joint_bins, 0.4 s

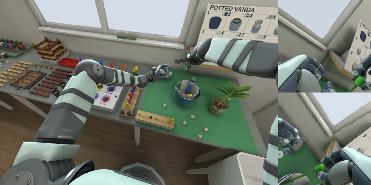R joints 135 1 27 78 30 -12 -9, 661 -113 1051, 10 -7 -99, 99 0 10, 0, tips 12 33 103, 20 52 106, 5 38 101, -9 37 47. L joints 103 11 29 75 -39 25 31, 671 -37 1015, 22 -97 -5, -97 -22 4, 13, tips 14 -21 91, 14 -58 92, 5 -37 62, -8 -34 55. Torso joints 719. Base. Head 15 51. Camera 128 20 1446, 60 16 -78, 25 -97 0

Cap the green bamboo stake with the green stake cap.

129 127 128 126 129 124 127 9 127 116 133 130 138 131 129 131 129 128 128 128 128 128 128 129 128 128 128 43 128 128 128 128 128 128 128 128 128 128 128 128 128 128 128 128 128 128
